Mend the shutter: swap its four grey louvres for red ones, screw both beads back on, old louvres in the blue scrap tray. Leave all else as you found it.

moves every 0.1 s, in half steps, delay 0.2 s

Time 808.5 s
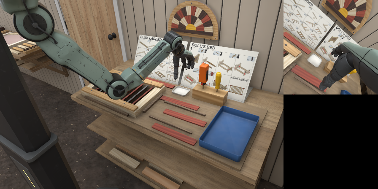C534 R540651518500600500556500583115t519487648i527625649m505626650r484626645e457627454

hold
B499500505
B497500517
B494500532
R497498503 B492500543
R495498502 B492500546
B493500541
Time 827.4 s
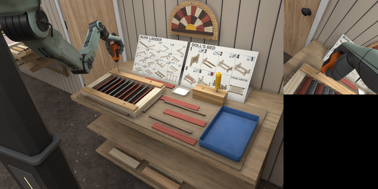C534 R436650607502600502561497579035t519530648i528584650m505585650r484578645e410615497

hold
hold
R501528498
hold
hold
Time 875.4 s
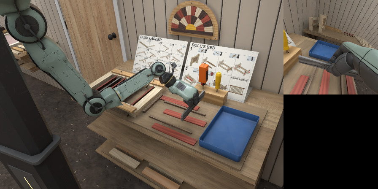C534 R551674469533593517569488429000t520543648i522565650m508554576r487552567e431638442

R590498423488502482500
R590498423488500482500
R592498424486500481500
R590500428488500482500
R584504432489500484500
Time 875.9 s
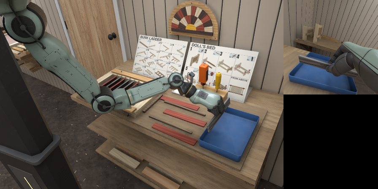C534 R575674449546588507566471431000t520543648i522565650m508554576r487552567e443634439

R562522448492500488500
R538536468
R514526487
R503506499499500497500
hold
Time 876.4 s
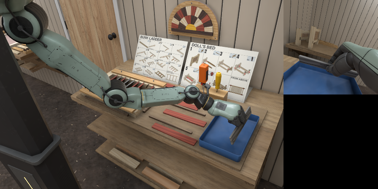C534 R595678433556583500562458434000t520543648i522565650m508554576r487552567e459625436

hold
R502524501500502500500
R503550499
R502556501
R502550501
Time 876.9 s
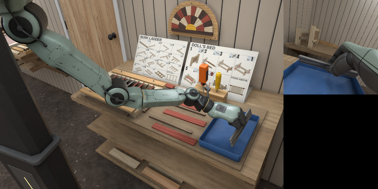C534 R595683433557582499561457434000t520543648i522565650m508554576r487552567e460624437

R499540502
R494530504
R492522508
R490516509
R490512509t502507498i501495498
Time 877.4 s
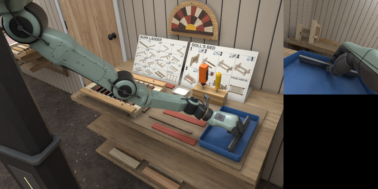C534 R595695433557582499561457434000t520543648i522565650m508554576r487552567e469617438

Rt500501500i500499500
Rt500499500i500499500
Rt500499500i500500499
Rt500499500i500500499
Rt500499500i500501500
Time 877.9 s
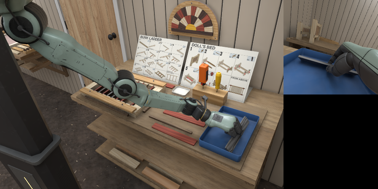C534 R593696435557582499561457434000t520542649i522567650m508554576r487552567e469617439

Rt500496499i499504500
Rt500491500i498511500m500498504r500498505
Rt500493500i499510500m500499504r500499506
Rm500499508r500499506
Rm500500505r500499506
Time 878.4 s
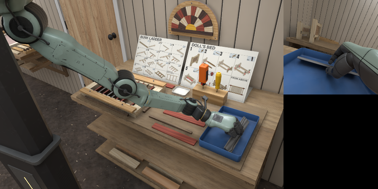C534 R593697435557582499561457434009t519535648i521574650m508553578r487550570e469617439

Rr500499506
Rm500500503r500499505
Rt500498500
Rt500498501m500500503
Rm500500503
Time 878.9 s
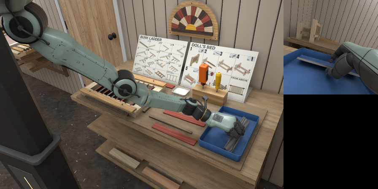C534 R593696435557582499561457434012t520534648i521578650m508552585r487549579e469617439

hold
R497496501m500500502
R494482504
R491470507
R487462510t500501499
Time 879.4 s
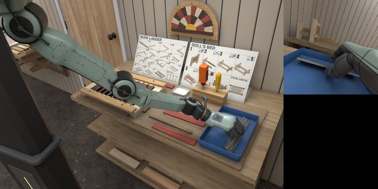C534 R593696435556583499561457434014t520532649i521578650m508552589r487549580e468618439

R483456514
R478452516t500502499
R467454525t500504500i500498500
R452458540502500501500i500496500
R442464549505500504500t500503500
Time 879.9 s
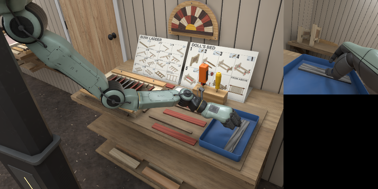C534 R588684439556583499561457434012t520534648i521578650m508552589r487549580e455627438

R429476559506500507500t499500500i500499500
R414490572507500509500t500504499i500496499m500500499r500500499
R407498580507500509500t500501500i500499500m500500501r500499500
R404500581509500510500m500500501r500499500
R404500581508500512500t500504499i500496499m500500499r500500499
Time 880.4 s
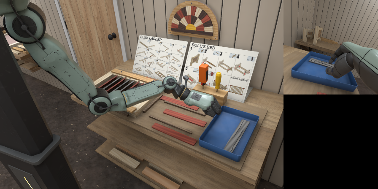C534 R568677455552586503564464432005t520538648i521573650m508552589r487549579e438636440

R404500581508500512500t500500501i500500501m500501500r500501500
R404500581508500512500t500501500i500499500
R406500581508500512500t500498501i500502501m500500501r500500501
R406498581510500511500t500499500
R404500581510500511500t500499500i500501500
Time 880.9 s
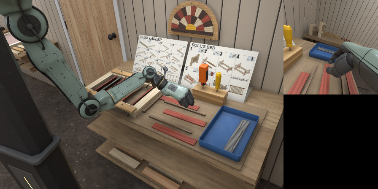C534 R541677477543590510567476430004t520539648i521572650m508553590r487549580e423640441

R404500581508500512500
R406500581508500512500t500501500
R406500581508500512500
R404500581508500512500
R404498581510500513500
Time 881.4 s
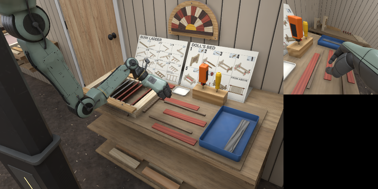C534 R513676500534593517569488428005t520539649i521573650m508552590r487548580e416641443

R406498581510500513500
R406500581508500512500
R406500581508500512500
R406498581510500513500
R405498583510500513500
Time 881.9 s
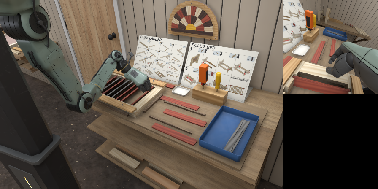C534 R486676522524594525569501428004t520539649i521573650m508552590r487548580e413640450

R406500581509500510500
R407502580509500510500
R421516568507500509500
R440534553505500509500
R460548537
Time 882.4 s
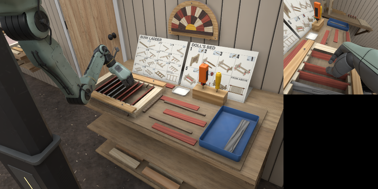C534 R461676542516594532569513429004t520539649i521573650m508552590r487548580e409637461

R472552525
R485536515
R493514506502500501500
hold
R501500498
